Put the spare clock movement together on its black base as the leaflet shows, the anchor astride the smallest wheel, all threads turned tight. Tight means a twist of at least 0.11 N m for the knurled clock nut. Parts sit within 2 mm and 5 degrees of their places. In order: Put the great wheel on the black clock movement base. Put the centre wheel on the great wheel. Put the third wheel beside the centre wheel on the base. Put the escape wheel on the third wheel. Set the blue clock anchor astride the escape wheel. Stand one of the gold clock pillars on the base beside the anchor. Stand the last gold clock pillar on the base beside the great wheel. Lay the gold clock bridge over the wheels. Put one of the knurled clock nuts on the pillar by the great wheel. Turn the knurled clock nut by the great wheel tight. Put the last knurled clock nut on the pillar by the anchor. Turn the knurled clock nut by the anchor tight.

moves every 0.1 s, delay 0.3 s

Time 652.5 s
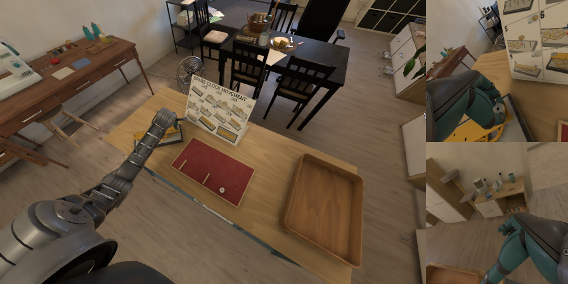C559 R626624171525557578582529452096t515488623i521606624m504606625r487607622e513615109 L442672386499600500517500401017t516470624i524438625m506436625r490459559e405637281 E536559

L498501500499551498500
L499501500499550499500
L499501501500551499500
L499501501499552499500
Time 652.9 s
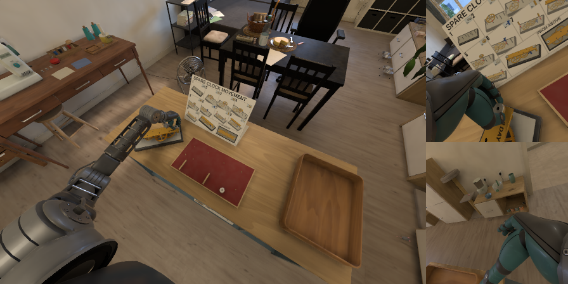C559 R626624171525557578582530452096t515488623i521606624m504606625r487607622e513615109 L442672386499600500443499418017t515470624i524438625m506436625r490458557e389626285 E536559

L499501501499554500500
L499500501500551500500
L500500501500534500500
hold
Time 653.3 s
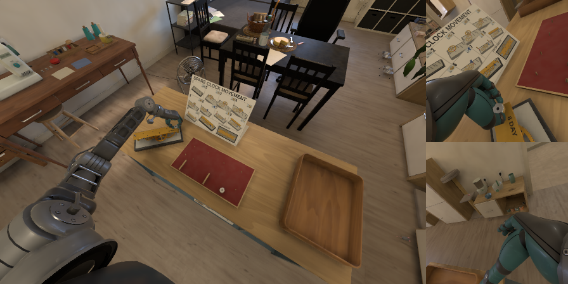C559 R626624171525557578582529451096t515488623i521606624m504606625r487607622e513615109 L442672386500600500403500476017t516470623i524438625m506437625r490458556e393618298 E536559

Lt498485496m500506498r500499499
hold
L500500501499499500500t499489497i499506498m500505498
L500500501500492500500t500496499i500502500m500502500r500500501e497507495
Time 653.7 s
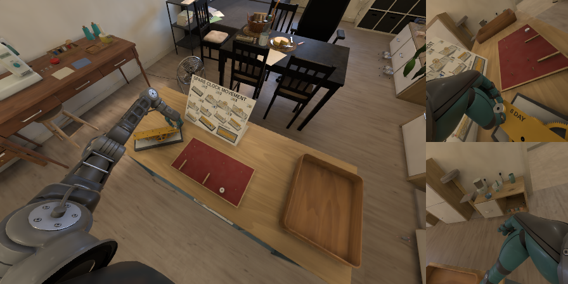C559 R626624171525557578582529451096t515488623i521606624m504606625r487607622e513615109 L442672386500600501403500525017t516470624i524438625m506437624r490458556e405613309 E536559

L500501501500483500500t501501500i500499500m500499500r500501501
L500502500500468500500t501503500i500497500m500497500
L500501500500455500500t500504500i500495500m500495500
L500500499500449500500m500496500
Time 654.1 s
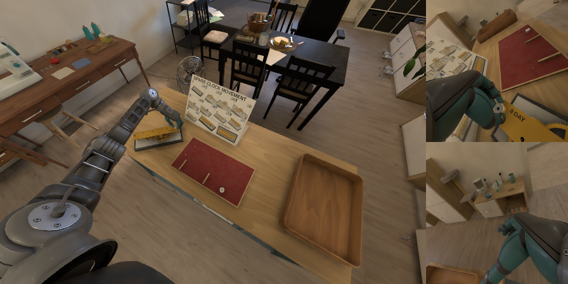C559 R626623171525557578582529451096t515488623i521606624m504606625r487607622e513615109 L442672386500600500402500521018t516471624i524438625m506437625r490457556e405613308 E536559

L500500499500449499500i500496500m500497500r500501502
L500500500500450499500t500501500m500498500r500501505
L500499500501451500500t499501500i499498500r500501505e492514474
L501499500501451500500m501499500r500501506
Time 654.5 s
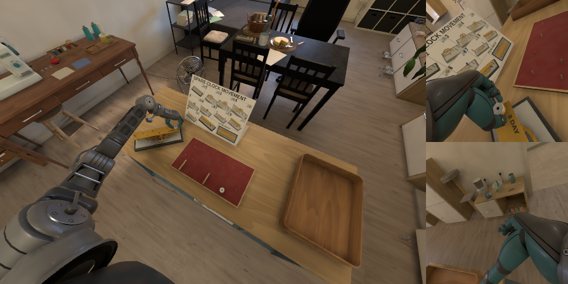C559 R626623171525557578582529451096t515488623i521606624m504606625r487607622e513615109 L442673386499600500406499467027t516475624i524433625m506432625r490458556e393620296 E536559

L502499500501451500500t499501500r500501505
L501500501500449500500
L501499502500448500500
L501500501500447500500
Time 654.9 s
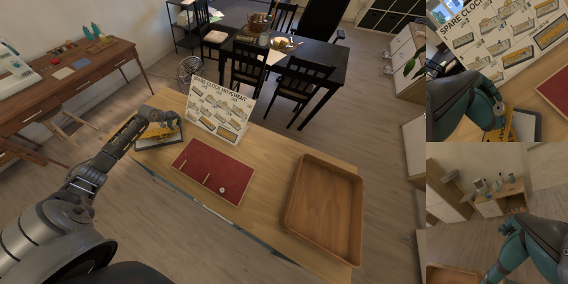C559 R626624171525557578582529451096t515488623i521606624m504606625r487607622e513615109 L442673386499600500449499414030t515476624i524430625m506430625r490459562e389625285 E536559

L501500500500447501500
L501500500500447501500
L501500501499447501500
L501500501499447501500
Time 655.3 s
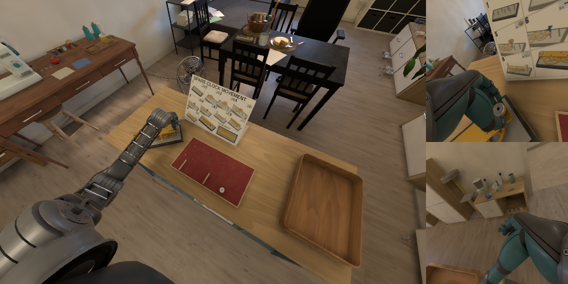C559 R626624171525557578582529451096t515488623i521606624m504606625r487607622e513615109 L442673386501600500519500402031t515476624i523430625m507430625r490460566e402635282 E536559

L501500500499447501500
L501500500499447501500
L501500499499447501500e544474534
L502499499499460501500
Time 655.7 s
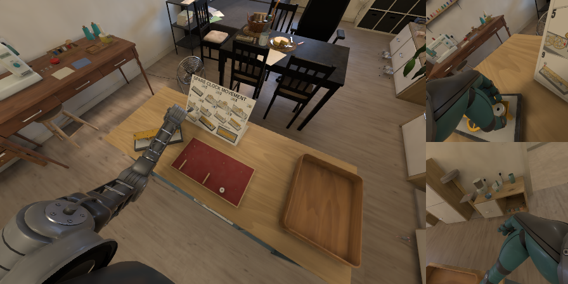C559 R626624171526557578582529451096t515488623i521606624m504606625r487607622e513615109 L442673386501600501580499440031t515476624i523430625m507430625r490460566e424638288 E536559

L501499499499480501500
hold
hold
Li500501500m500501500
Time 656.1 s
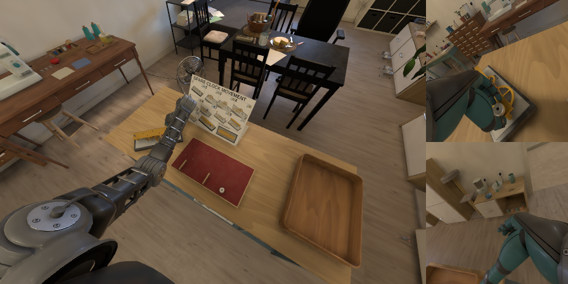C559 R626624172525557578582529451096t515488623i521606624m504606625r487607622e513615109 L442673386500600501600500505031t515476624i523430625m507430625r490460566e441630299 E536559

L501499501500502500500t500496500i500504500m500504500
L501499500500503500500i500504500m500504500
L500500499499505500500i500505500m500504500
L500501499499507500500t500497500i500505500m500504500
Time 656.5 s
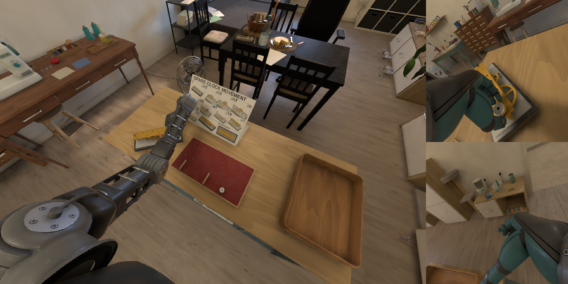C559 R626624171525557578582529451096t515488623i521606624m504606625r487607622e513615109 L442673386500600500600500510031t515476624i523430625m507430625r490460566e442629300 E536559

L500501500500512500500i501500500m500505500
L501500500500519499500t500500501i500499500m499500500
L500500500500534499500t500496499i499504499m500502499
L500500501500548500500t501491498i499507499m500505498r500500497
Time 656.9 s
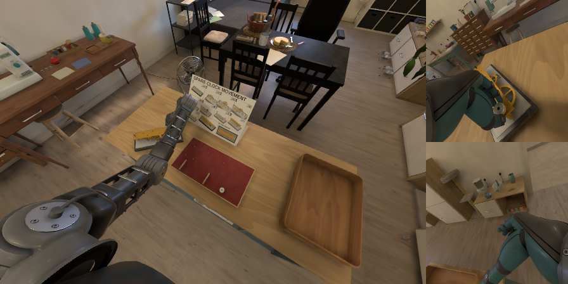C559 R626624171525557578582529451096t515488623i521606624m504606625r487607622e513615109 L442673385500600499600500503022t515472624i524435626m507435625r490460566e441630299 E536559

L500501500500556500500m500505498
L500500499500557500500t501491497i499505498m500505498r500500497e443509474
L500500499500557499500t501489497i499505498m500505498r500500497
L500501500500558499500t501487496i499506498m500506498
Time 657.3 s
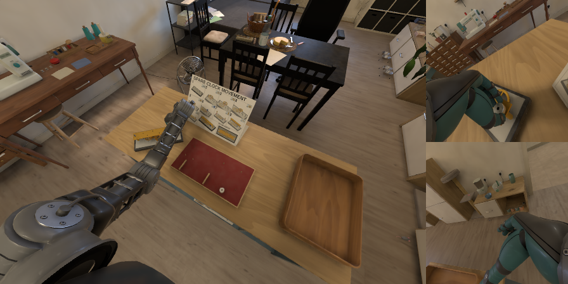C559 R626624171525557578582529451096t515488623i521606624m504606625r487607622e513615109 L442673386499600499587500451019t515471624i524437625m506436625r490460564e425638289 E536559

L500501500500558499500t501487496i499508498m500507497r500500497
L500500500500557499500r500499497
L499500500500554499500t501487496i499507498
L499501500500552498500r500499498
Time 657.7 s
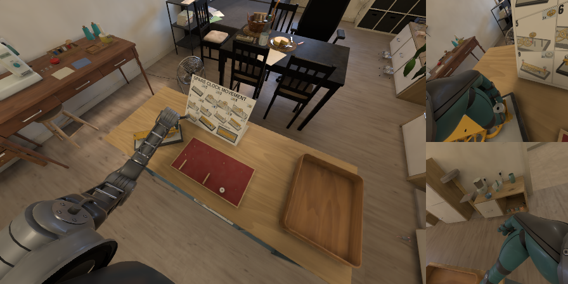C559 R626623171525557578582530452096t515488623i521606624m504606625r487607622e513615109 L442673386499600499523500403018t515470624i524437625m506436625r490460560e403635282 E536559

L499501500499550498500
L499501500499549499500
L500501500500548499500r500499499
L500501500500549499500
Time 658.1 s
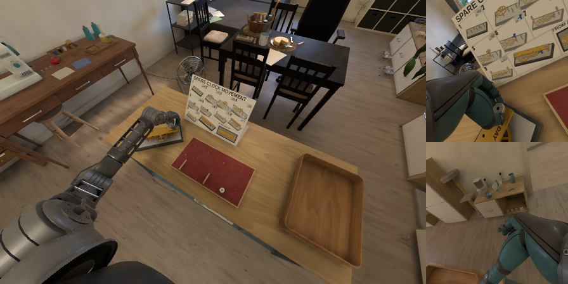C559 R626623171525557578582530452096t515488623i521606624m504606625r487607622e513615109 L442672386499600500457500410018t515470624i524438625m506436625r490459558e390627284 E536559

L500501500499550500500
L500501500500553500500
L500500501500552500500
L501500500500536500500
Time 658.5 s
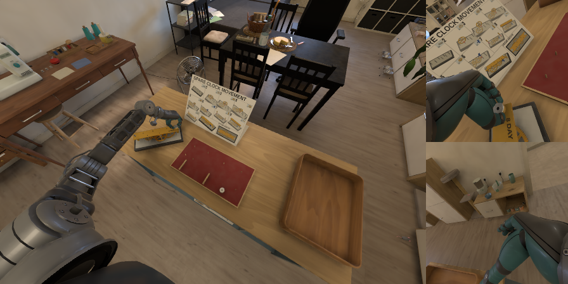C559 R626623171525557578582529451096t515488623i521606624m504606625r487607622e513615109 L442672386500600500406500466018t516470624i524438625m506437624r490458556e393618298 E536559

L501500500
L500500500500503500500
L500500500t499489497i499506498m500504499r500499499
Lt499491498i499504499m500503500
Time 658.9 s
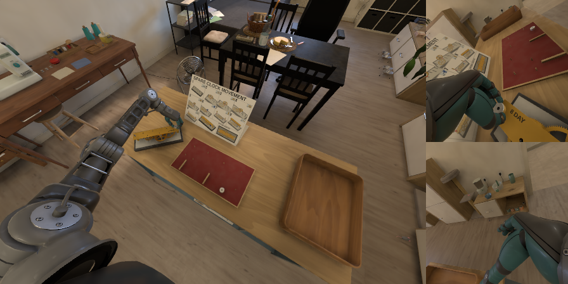C559 R626623172525557578582529451096t515488623i521606624m504606625r487607622e513615109 L442672386500600500402500522018t516470624i524438625m506437624r490458556e404613309 E536559

Lt499493498
L501500500500493501500t500497499i500501499m500501499r500500501
L501501500500485501500t501501500i500499500m500500499r500501501
L500501500500470500500t501502500i500497500m500497499e476515475
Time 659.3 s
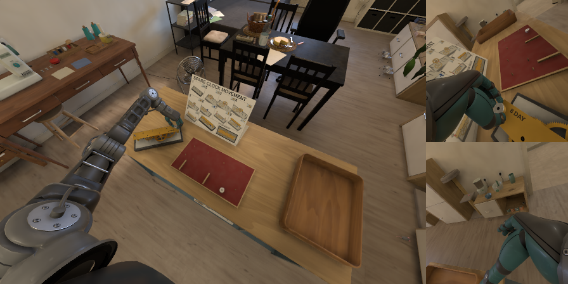C559 R626623171525557578582529451096t515488623i521606624m504606625r487607622e513615109 L442672386500600500403500524018t516471624i524437625m507437625r490457555e405612309 E536559

L500501500500456500500t501504500i500495500m500495500
L500501498500450500500
L501500498500449499500t500501500i500496500r500500501e474516463
L500499500501450499500t499501500m500498500r500501505e489522465
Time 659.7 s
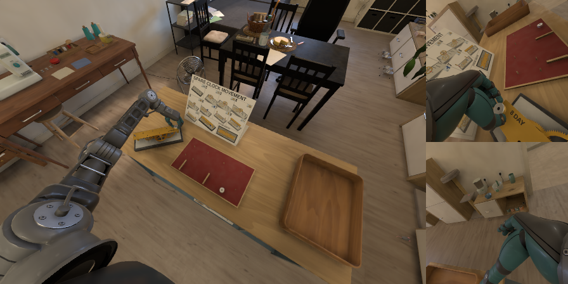C559 R626623172525557578582529451096t515488623i521606624m504606625r487607622e513615109 L442672386499600500400499503022t516473624i524436625m507436624r490458556e400615304 E536559

L500500500501449500500r500501505
L501500500500449500500r500501506e509523476
L501500501500448500500m500499501r500501505
L501500501500447500500
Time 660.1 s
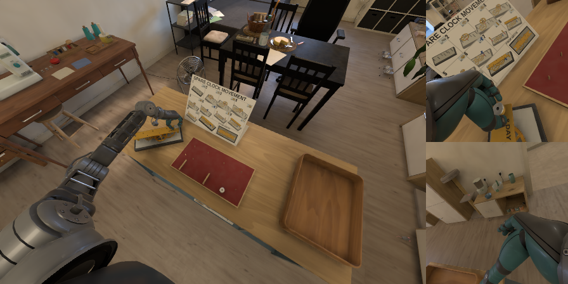C559 R626624171525557578582529451096t515488623i521606624m504606625r487607622e513615109 L442672386500600499422499437029t516476624i524431625m507431625r490458558e390623290 E536559

L501500501501447501500i500499500
L501500500500447501500r500500501
L501500500500447501500
L502500501499447501500
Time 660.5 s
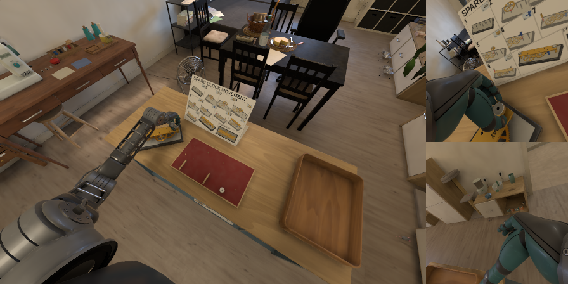C559 R626624171525557578582529451096t515488623i521606624m504606625r487607622e513615109 L442673386501600499484499401031t516476624i524430625m507429625r490460565e396632281 E536559

L502500501499447501500
L502499500499447501500
L501500500499447502500e549487528
L501500500499447502500
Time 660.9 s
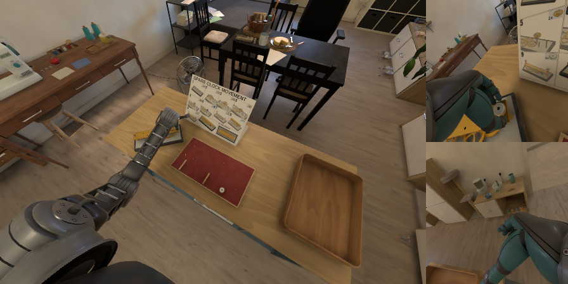C559 R626624171526557578582529451096t515488623i521606624m504606625r487607622e513615109 L442673386501600500555499416031t516476624i524429625m507429625r490460566e416639283 E536559

L501499500499448501500
L502499499499462501500
L502499499499482501500
hold
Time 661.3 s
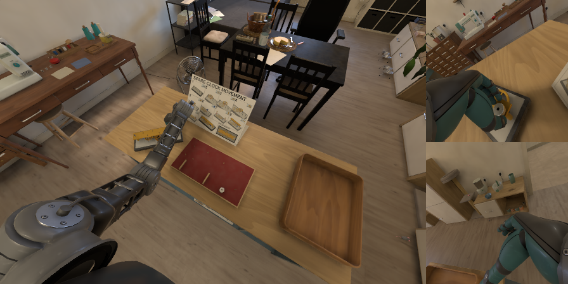C559 R626623171525557578582529451096t515488623i521606624m504606625r487607622e513615109 L442673386501600501597500476031t516476624i524429625m507429625r490460566e436635293 E536559

L501500499
hold
hold
L500500500499502500500t499497501i500504501m500505500
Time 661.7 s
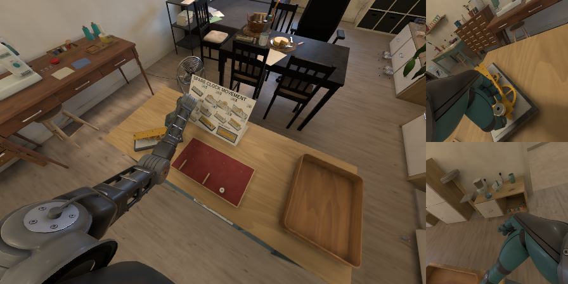C559 R626623171525557578582529451096t515488623i521606624m504606625r487607622e513615109 L442673385500600500599500510031t516476624i524429625m507429625r490460566e444629300 E536559

L499501500499504500500
L500500500500505500500t500496500i500505500m500506500
L500500500500507500500t500494500i500507500m500506500
L500500500500512500500i500507500m500503500
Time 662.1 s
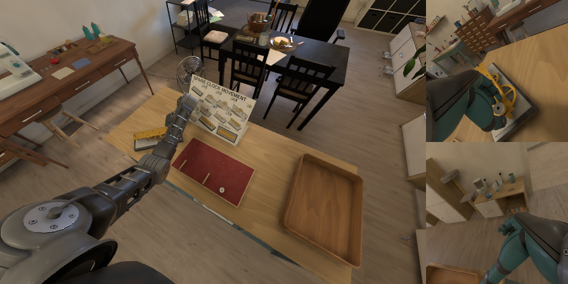C559 R626623171525557578582529451096t515488623i521606624m504606625r487607622e513615109 L442673385500600500600500509030t515476624i524430625m507431626r490460566e444629300 E536559

L500500500500519500500t500500499i500502500
L500501500500533499500t501494498i499503498m500504498r500500499
L500501500500548499500t501487496i498506497m499507497r500500497e457520473
L500501500500556499500t501482495i498508497m499509496
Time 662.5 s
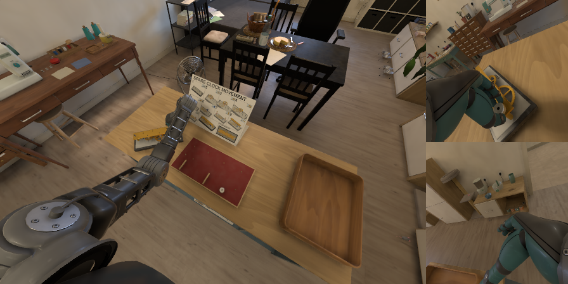C559 R626623171525557578582529451096t515488623i521606624m504606625r487607622e513615109 L442673386500600500600500498020t515471625i524437626m507436626r490460566e442631298 E536559

L500500500500558500500t501483495r500500497
L500500500500558499500r500500497
L500500500500558499500e443494483
L500500500500557499500r500500497
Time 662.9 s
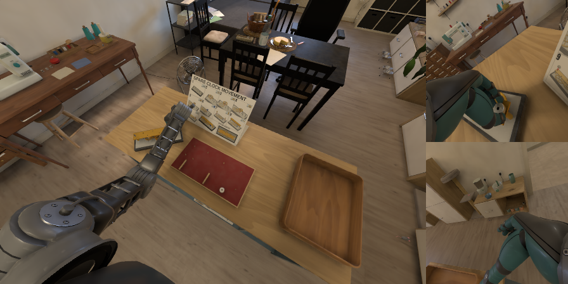C559 R626623171525557578582529451096t515488623i521606624m504606625r487607622e513615109 L442673386500600499581500442018t516470624i523437625m506437625r490460563e427638288 E536559

L500500500500557499500
L500501500500556498500t500484495r500499497
L499501500500554498500
L499501500500551498500
